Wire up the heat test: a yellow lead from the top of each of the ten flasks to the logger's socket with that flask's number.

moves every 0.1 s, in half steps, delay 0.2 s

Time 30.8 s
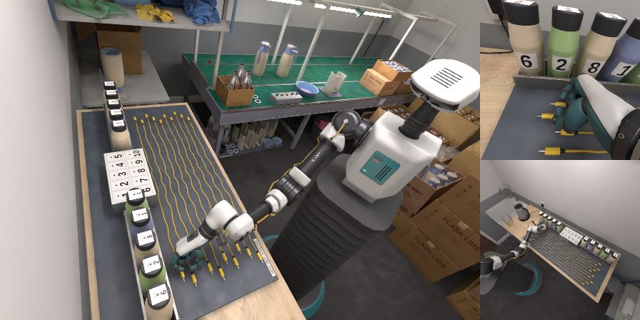C543 R499707328507588452401500486007t518531606i518563607m506544573r490540566l479539559e585675400

R504522501
R506516502t500499501l501500500
R506518502
R507522503
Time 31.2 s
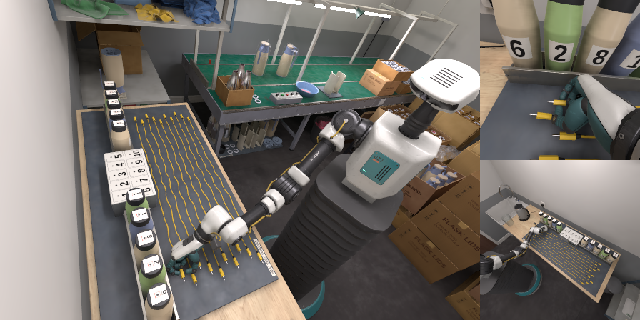C543 R496716328507587452401500485006t518532605i518562608m506544574r490540566l478539560e584675400

R507524503t499499501
hold
Rt498499502r500500499
Ri499501501
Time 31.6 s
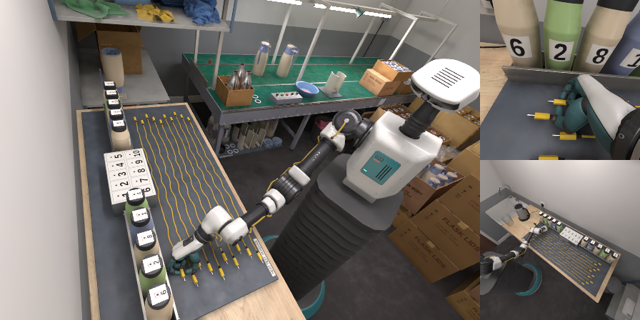C543 R496716328506587451401499485006t519532606i518562607m506544574r490540566l479539560e584675400

Rl500500499
hold
Rt497498502
hold
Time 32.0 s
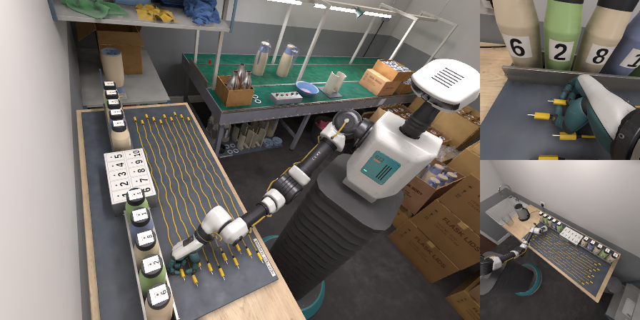C543 R496716328506587451401499485006t519532606i518562607m506544574r490540566l479539560e584674400

Ri499502501m500499501
Rt497501502i499499501
Rt498504501i500496501
Rt499504501m500501500l500500501
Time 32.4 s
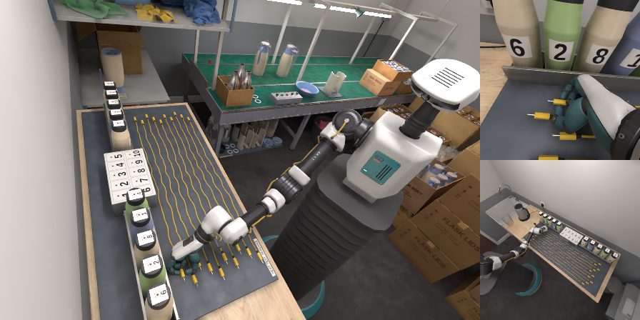C543 R496716328506587451401499485006t519532606i518562607m506543574r490540566l479539559e584674400

Rt499504500i501495500
Rt499501500i500501500
Rt499502498i501496498m500500499l500500499
Rt499507496i501492496m500500497r500500498l500500498
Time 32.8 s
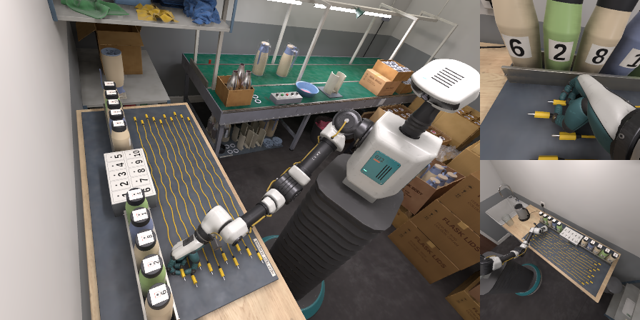C543 R496716328506587451401499485002t519534606i518559608m506544574r490540566l479539560e584674400

Rt500512494i502487494m500500497r500500497l501500497
Rm500500497r500500497
Rm500500497r500500497l501501497
Rt499512495m500500497r500500497
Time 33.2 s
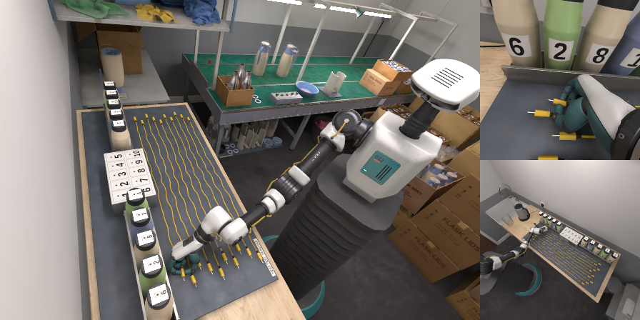C543 R496717328506587451401499485000t520535605i519557605m506544571r490540563l479539557e584675400

Ri502489495m500500497r500500497l500500498
Rt499512494m500500497r500500497l500500498
R508514501
R508504501t499513494m500500497r500501498l500501498
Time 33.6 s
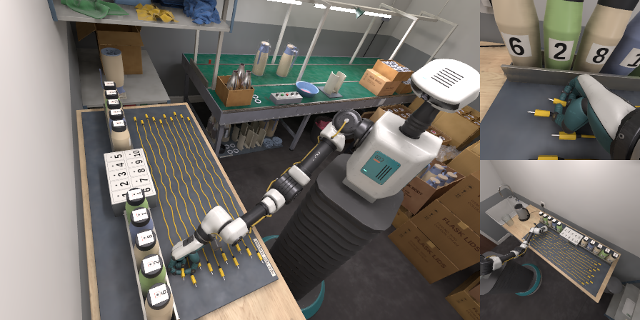C543 R496717328506587452401499485000t520536605i519556606m506544567r490540560l479540555e584674400

R506494500
R506484500
R510466502500500500500m500501498r499501498l500501498
R517448505t500508496i501492497
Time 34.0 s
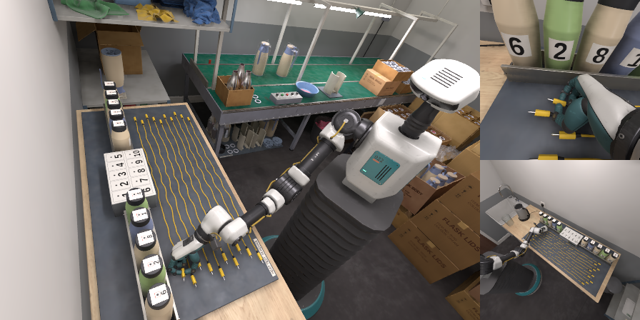C543 R496716328508587452401500485000t520536606i519557606m506544564r491540558l479541553e584675400

R523442507506492511500t499505497i500495498
R528450511516480525500t499506497i500494498r500502499
R530458512523472535500t499506497
R528462511524470537500t500507497
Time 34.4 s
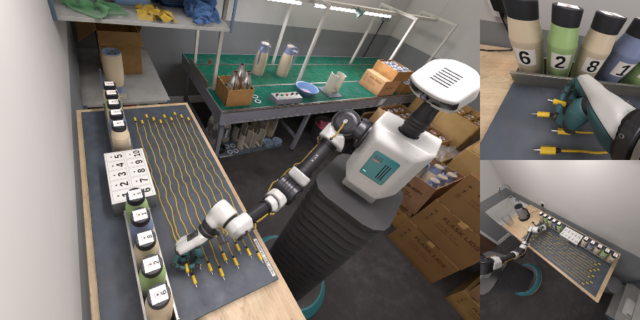C543 R499707330505589455402496481000t519535606i519557607m506545563r490541556l478542551e586677401

R523462513526468538500t500508496i501493496
R516462519526468538500t500506497i501494497
R509462521525468540500
R502462522525468540500
